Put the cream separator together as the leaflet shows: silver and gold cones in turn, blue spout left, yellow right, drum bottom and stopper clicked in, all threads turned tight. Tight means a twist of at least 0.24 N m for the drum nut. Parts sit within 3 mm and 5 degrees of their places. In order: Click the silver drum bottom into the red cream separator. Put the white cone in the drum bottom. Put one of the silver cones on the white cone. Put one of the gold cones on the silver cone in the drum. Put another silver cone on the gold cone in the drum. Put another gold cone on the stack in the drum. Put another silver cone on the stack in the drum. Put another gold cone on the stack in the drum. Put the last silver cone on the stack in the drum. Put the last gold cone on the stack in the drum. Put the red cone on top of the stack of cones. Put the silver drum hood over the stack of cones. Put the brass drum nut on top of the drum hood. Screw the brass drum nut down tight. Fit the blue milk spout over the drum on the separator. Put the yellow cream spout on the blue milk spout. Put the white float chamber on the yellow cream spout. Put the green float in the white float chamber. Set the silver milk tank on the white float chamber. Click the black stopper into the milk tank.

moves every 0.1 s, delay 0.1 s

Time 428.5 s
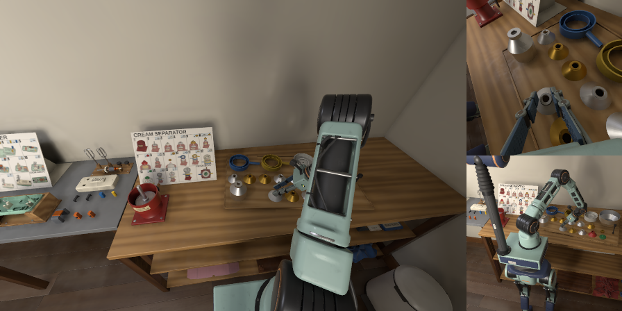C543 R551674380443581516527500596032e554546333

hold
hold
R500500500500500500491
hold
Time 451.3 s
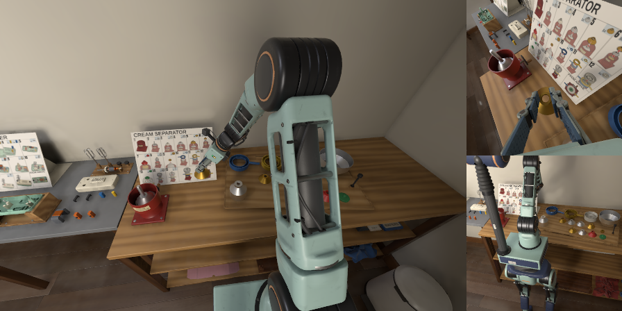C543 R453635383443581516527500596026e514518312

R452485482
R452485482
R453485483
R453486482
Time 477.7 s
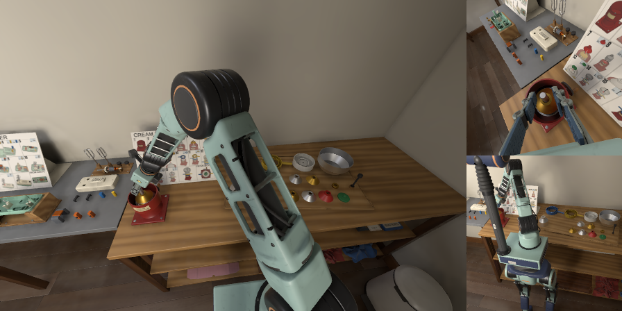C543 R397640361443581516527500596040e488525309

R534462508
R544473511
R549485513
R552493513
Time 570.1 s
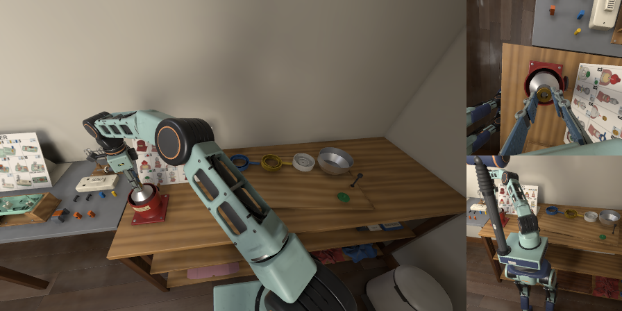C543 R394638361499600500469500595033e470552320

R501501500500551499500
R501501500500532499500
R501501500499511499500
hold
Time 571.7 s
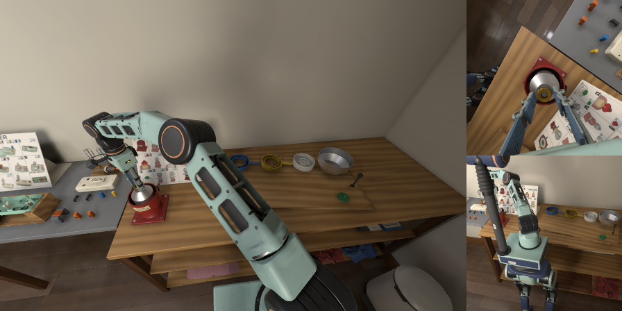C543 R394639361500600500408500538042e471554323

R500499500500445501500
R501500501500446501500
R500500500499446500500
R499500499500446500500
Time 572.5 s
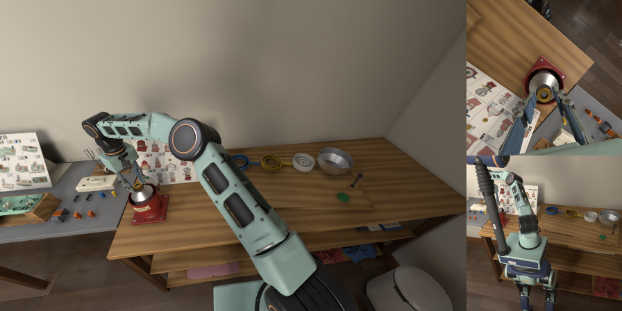C543 R394639361500600500469500405042e475559328

R500500500500446500500
R499500500500446500500
R500500500500445500500e503508506
R501500501500446500500
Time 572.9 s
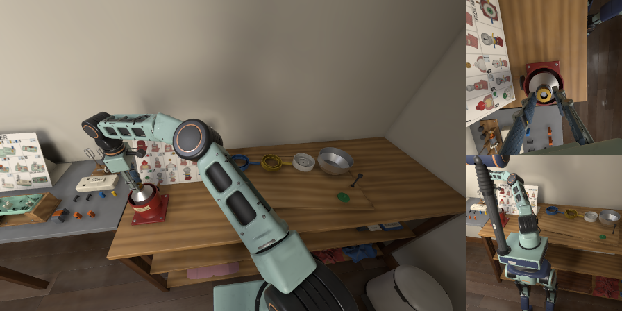C543 R394639361500600500549500413042e476561330

R500500500500446500500
R499500500500445500500
R500500500500445500500
R500500500500445500500
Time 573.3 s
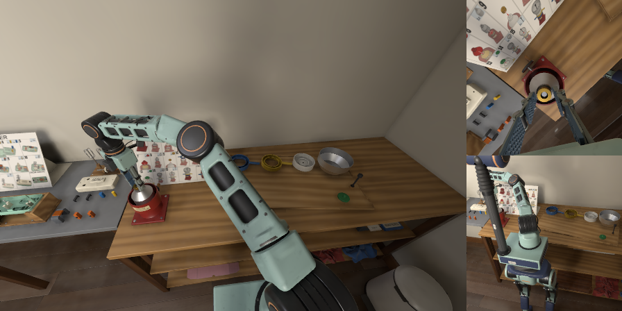C543 R394639361500600500597500475042e476563331

R500500500500445500500e502508505
R500500500500449500460
R500500501499467500460
R499500499500491500460
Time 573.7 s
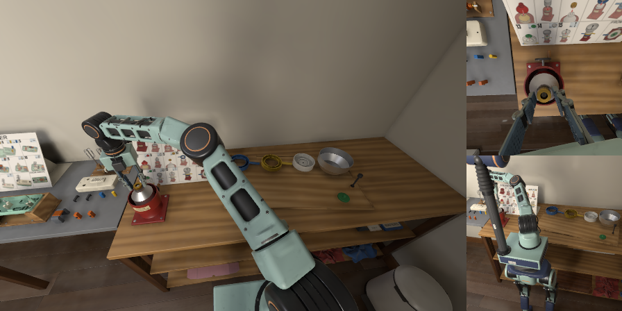C543 R394639361500600500590500543033e477566332

R500501499500520500500
R500501499500543500500
R500501499500554500500
R500501499500556500500e500496498
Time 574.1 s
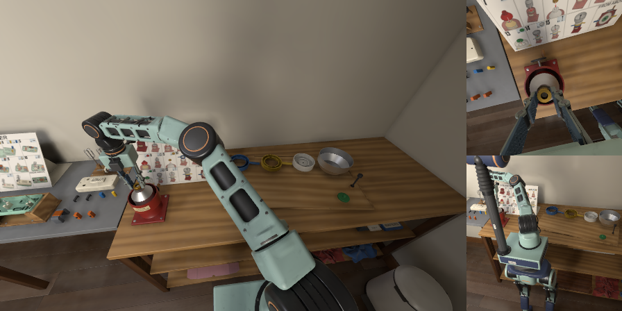C543 R394639361500600500600500493032e477564331

R500501499500555500500
R500501499500554500500
R500501499500555500500
R500501499500555500500e498496498
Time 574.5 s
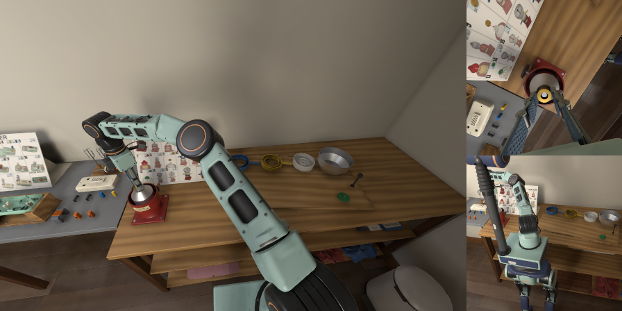C543 R394638361500600500563500422032e476561330

R499501500500555500500
R499501500500555500500
R499501500500554500500
R499501500500555500500
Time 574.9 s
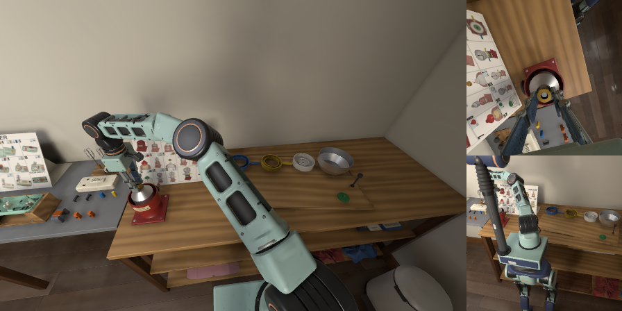C543 R394639361500600500485500401032e475559328

R500501500500555500500e497497498
R500501500500555500500
R500501500500555500500
R500501500500555499500
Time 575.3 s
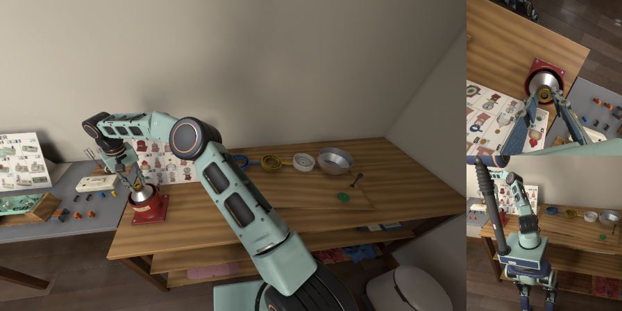C543 R394639361500600500418500443032e474557326

R500501501500555499500
R500501501500555500500
R500501501500555500500e498496496
R500502501500555499500
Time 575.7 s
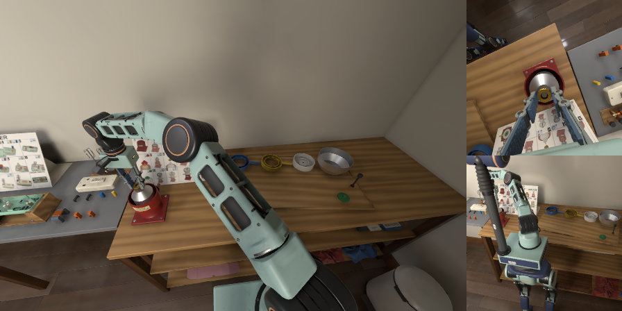C543 R394639361500600500403500523032e472555324

R501502501500555499500
R501502501500555499500
R501502501500555499500e497497495
R501502500500555499500
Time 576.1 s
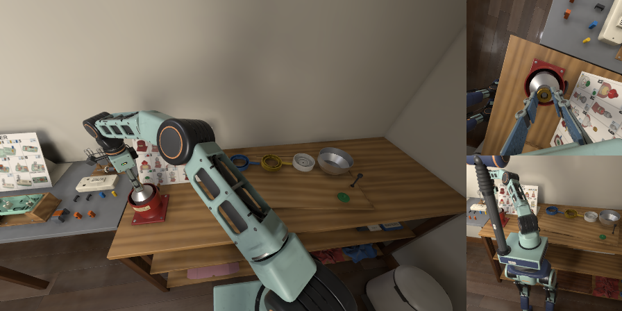C543 R393639361499600500450500587032e471553321

R501502500500555499500
R501502500500552499500
R502502500500533499500
hold
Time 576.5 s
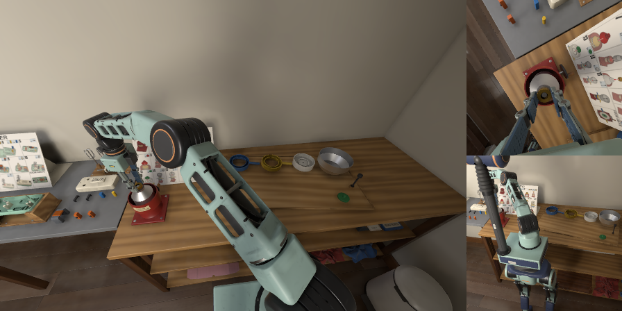C543 R393639361499600500517500599032e469551318

hold
hold
R500500500500500500500
hold
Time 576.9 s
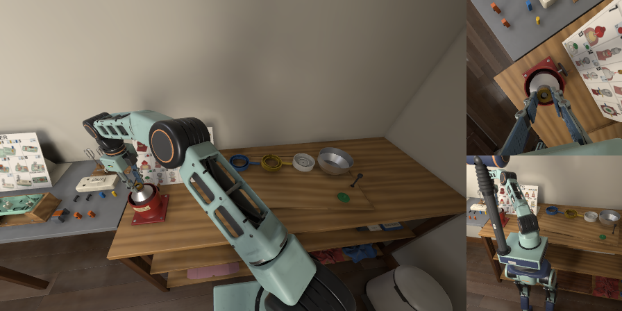C543 R393639361499600500518500598032e469551318

hold
hold
R501501500500476499510
R502501500500454499500
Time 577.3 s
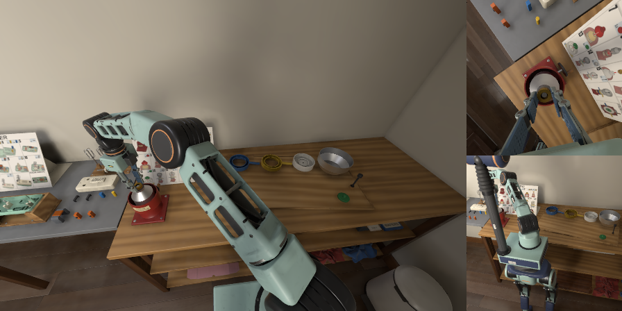C543 R393639361500600500505500600033e469552318

R501501500499446500500
R500500500499445500500
R500500500500445500500
R499500500500445501500e506504508
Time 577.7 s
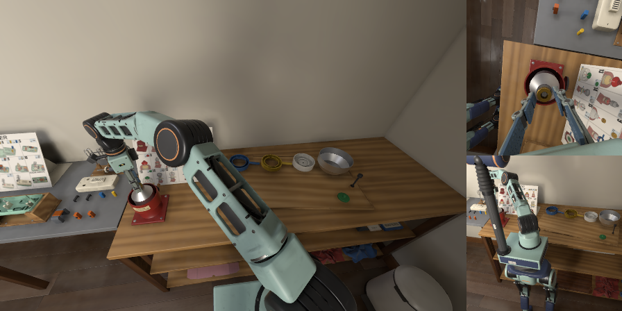C543 R394639361500600500430500572042e470553321

R500500500500446501500
R501500501500446500500
R500500500500446500500
R500500500500445500500
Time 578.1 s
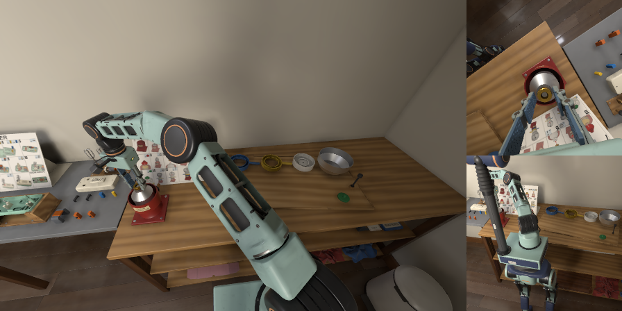C543 R394639361500600500400500498042e472555324

R500500500500446500500e504507507
R499500499499445500500
R500500500499446500500
R500500500500446500500
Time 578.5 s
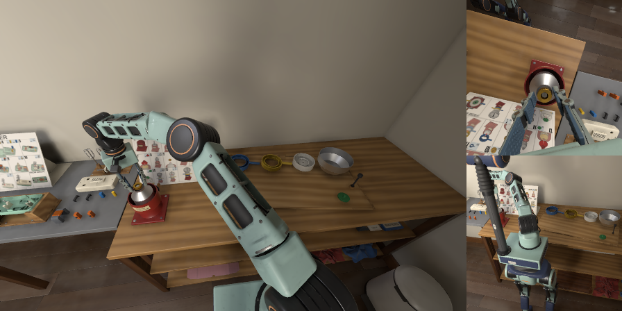C543 R394639361500600500434500425042e474557326

R500500500500446500500
R500500500500445500500e504506506
R500500500500445500500
R500500500500445501500
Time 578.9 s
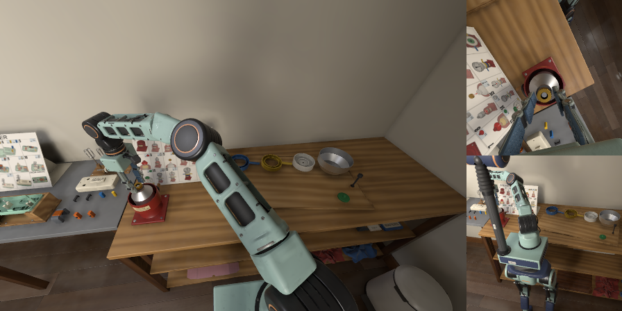C543 R394639361500600500509500400042e475560328

R499500500500445500500
R500500500500446500500
R500500500500446500500e503508506
R500500500500445500500
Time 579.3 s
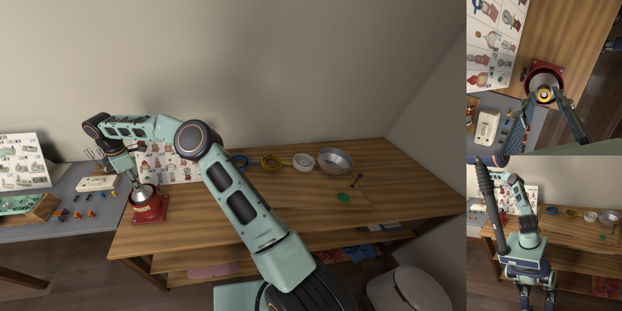C543 R394639361500600500579500439042e476562330

R500501500500446500500
R500500500500445500500
R500500500500445500500
R500500501500450500460
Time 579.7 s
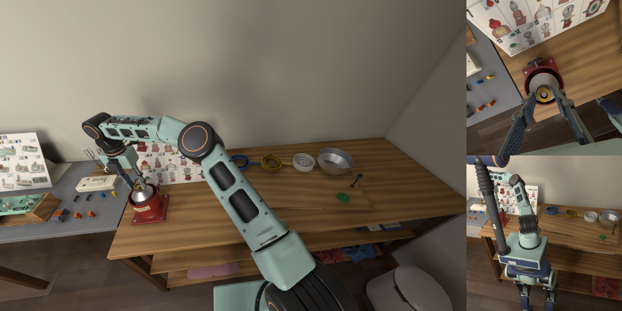C543 R394639361500600500599500517042e477564331

R500500500499468500460
R500500500500491500460
R500500500500520500466e501501501
R500500500500543500500
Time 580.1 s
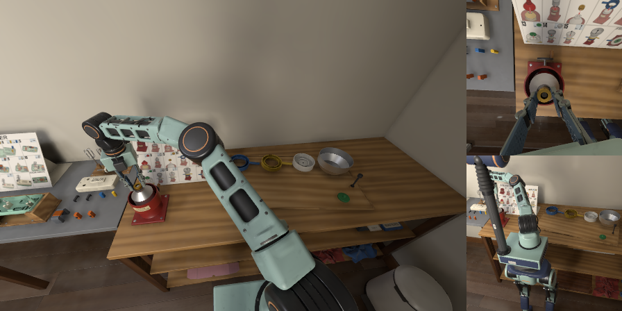C543 R394639361500600500595500532032e477565332

R500500500500553500500
R500500500500555500500
R500500500500555500500e499495497
R500500500500555500500
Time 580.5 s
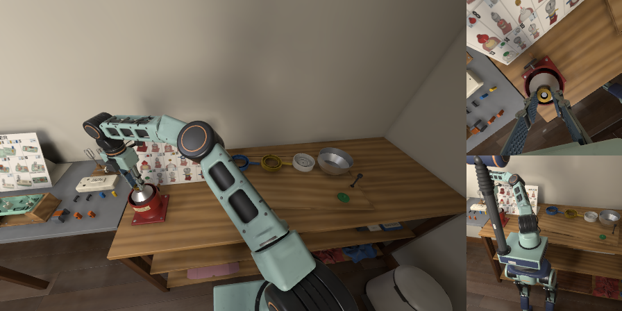C543 R394639361500600500589500454032e476563331

R500500500500555499500
R500500500500555499500e497496496
R500501500500556499500
R500501500500555500500
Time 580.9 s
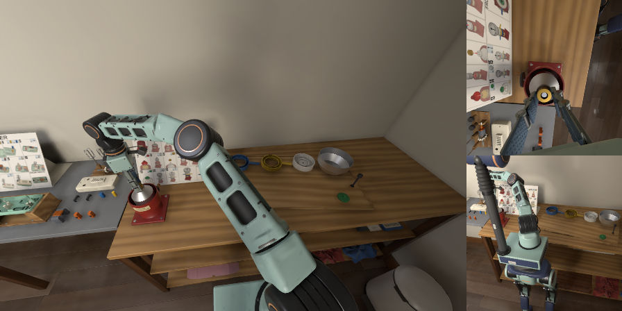C543 R394639361500600500525500403032e475560329

R500501500500554500500
R500501500500554499500e498498496
R500501500500554499500
R500501500500555499500
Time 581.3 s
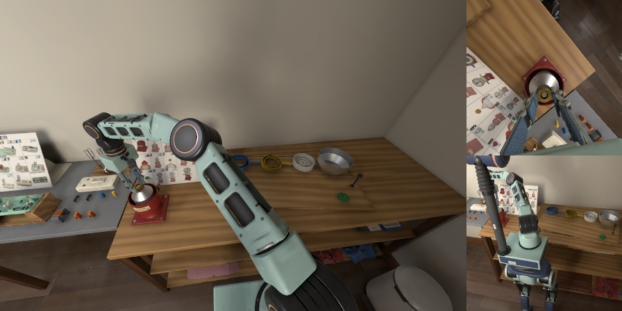C543 R394639361500600500447500415032e474558327

R500501500501555500500
R500501500501556499500
R500501500500554499500e497498496
R501501500500555499500
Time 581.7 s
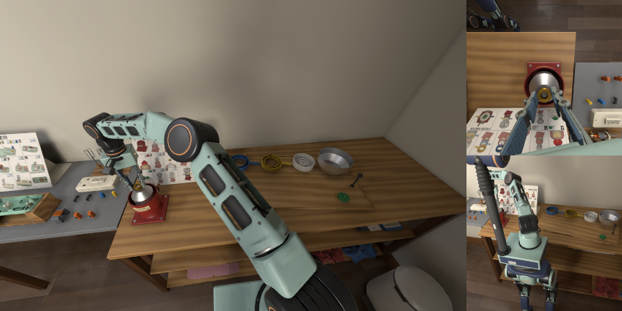C543 R394639361500600500402500482032e473556325

R501501500500555499500
R501501500500555499500
R501501500500555499500
R501501500500555499500
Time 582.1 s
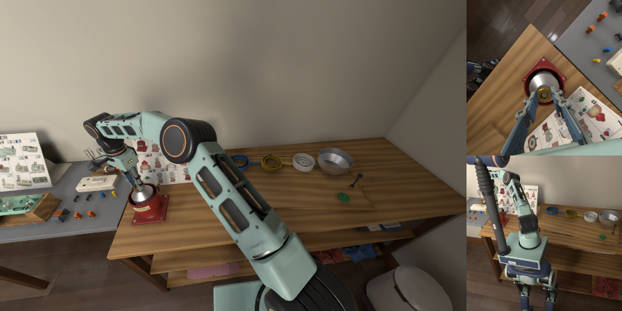C543 R394639361499600500420499560032e471553322

R501501500500554499500e495499495
R501501500500555499500
R501501500500554499500
R501501500499551499500
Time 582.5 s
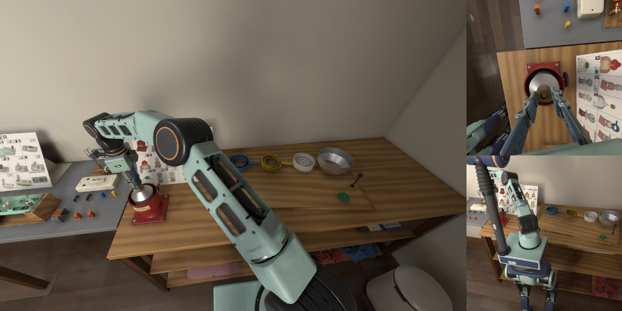C543 R394639361499600500489499599032e470551319

R501501500499532499500
R501501500500512499500
hold
hold
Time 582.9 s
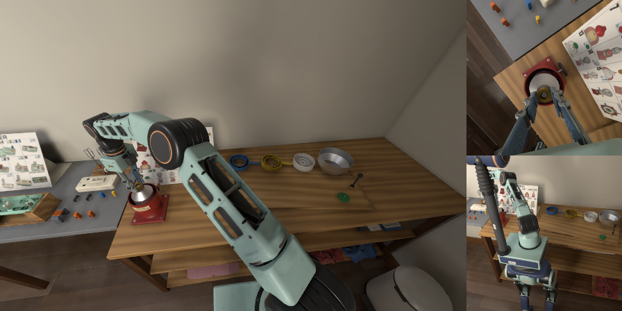C543 R394639361500600500518500598032e468551318

R501501500500476500510
R501501500500454500500e505504509
R501501500500445500500
R501501500500444500500
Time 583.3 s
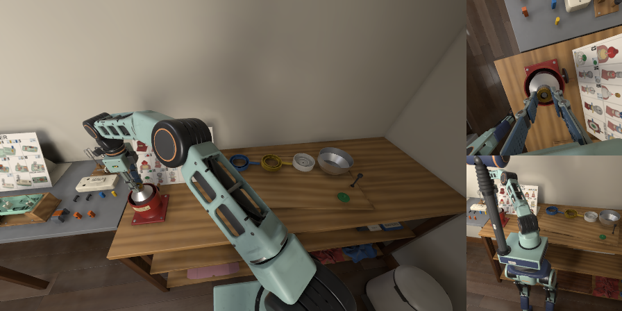C543 R394639361500600500467500594032e470552320

R501501500500443500500
R500501500500444500500
R500500500500444500500
R500500500500445500500e504506508
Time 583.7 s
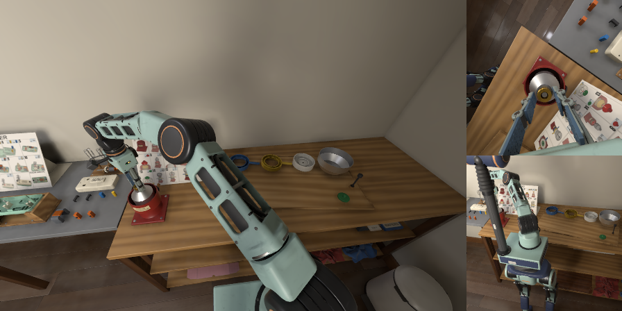C543 R394639361500600500408500538042e472554322

R499499500499445500500
R500499501500446500500
R499500500500446500500
R500500500500445500500
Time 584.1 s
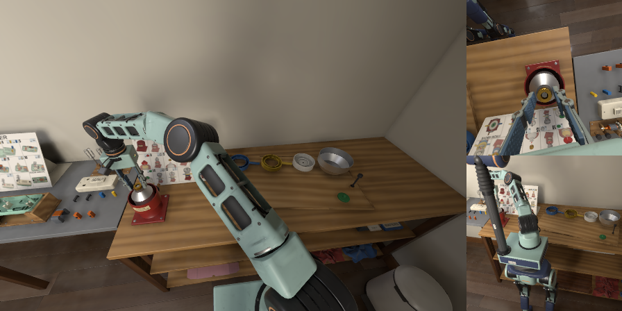C543 R394639361500600500409500458042e473556325

R500500500500446500500e505507507
R500500500500445500500
R500500500499446500500
R500500500499445500500
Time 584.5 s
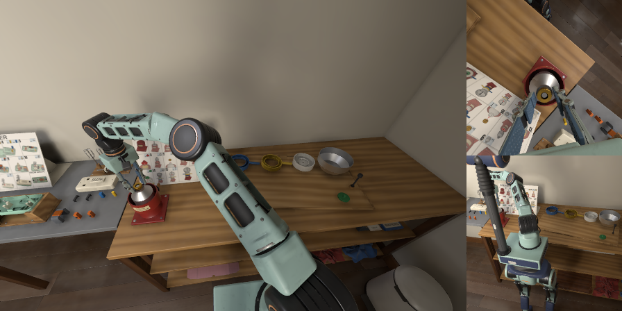C543 R394639361500600500468500405042e474559327

R500500500500445500500
R500500500500445501500
R500500500500445501500e504506507
R500500500500446500500
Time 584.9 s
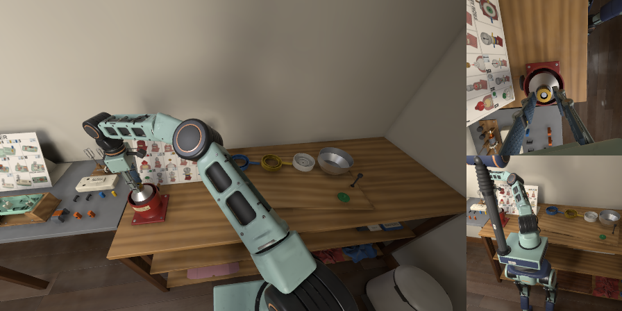C543 R394639361500600500549500413042e476561330

R500500500500446500500
R499500499500445500500
R500500500500446500500
R500500500500446500500e502508505
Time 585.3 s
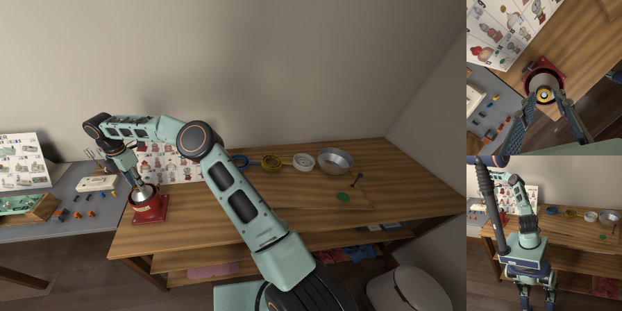C543 R394639361500600500597500476042e476563330

R500500501500446500500
R500501501500449501460
R500500500500467501460
R500500499500487500460
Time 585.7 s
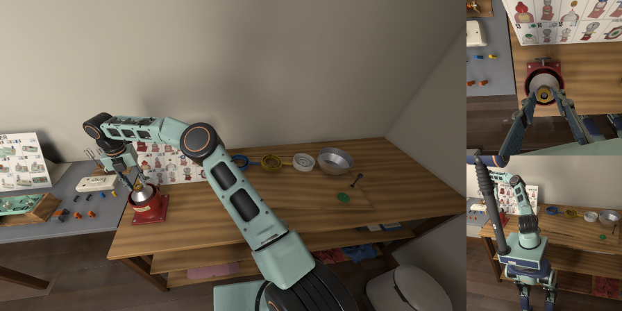C543 R394640361500600500590500543034e477565332

R500500500500497500465
hold
hold
hold
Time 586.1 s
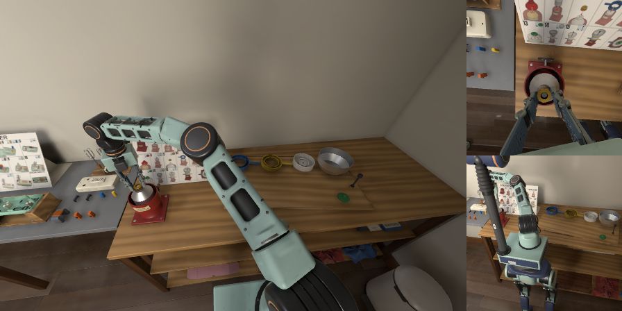C543 R394640361500600500589500545032e477565332

hold
R500500500500523500500
R500500500500546499500
R500500500500555499500e498498497
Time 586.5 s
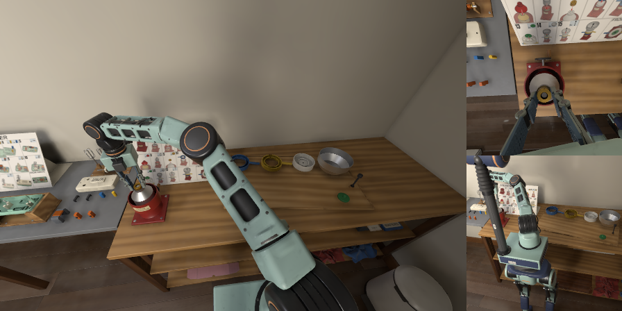C543 R394640361500600500599500514032e477564331

R500500500500556499500
R500500500500555499500
R500500500500556499500
R500500500500556499500
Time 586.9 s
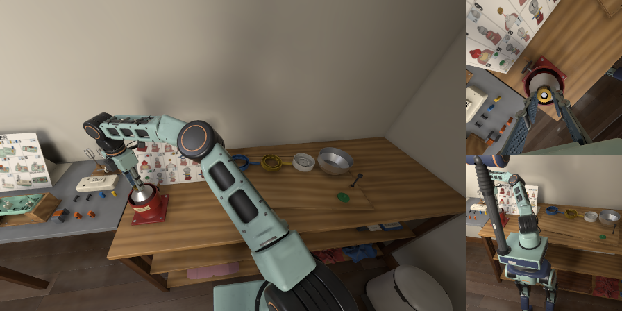C543 R394640361500600500576500436032e476562330

R500500500500556499500e497497496
R500500500500555499500
R500500500500555500500
R500501500500556500500
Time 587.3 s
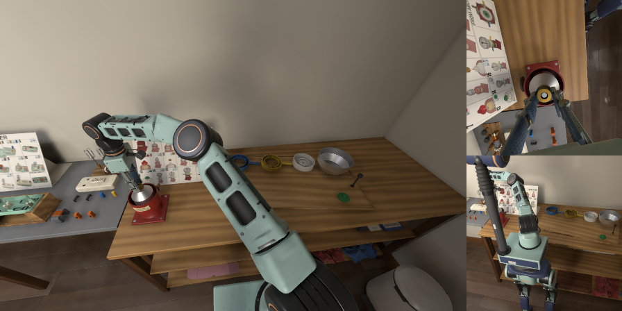C543 R394640361500600500504500400032e475560328

R500501500500556500500
R500501500500555500500e498497497
R500501500500556500500
R500501500500556500500
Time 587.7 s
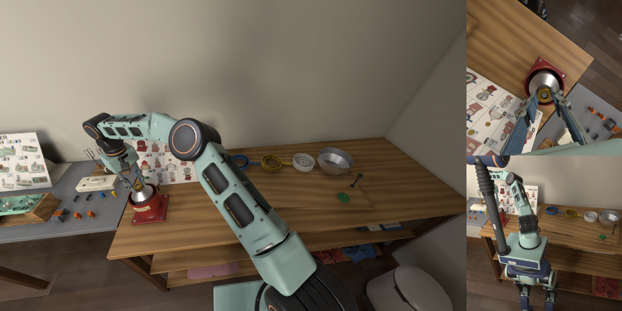C543 R394639361500600500428500430032e474557326

R500501500500556499500
R500501500500555499500
R500501500500553500500e498496497
R501501500500542499500
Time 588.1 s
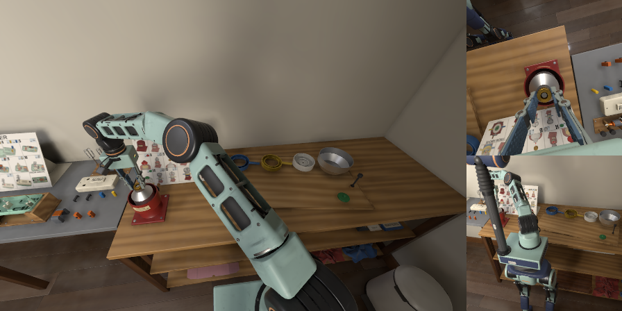C543 R394639361500600500400500504032e472555324

R501501500500529499500
R501501500500522499500
R501501500500521499500
R501501500500521499500
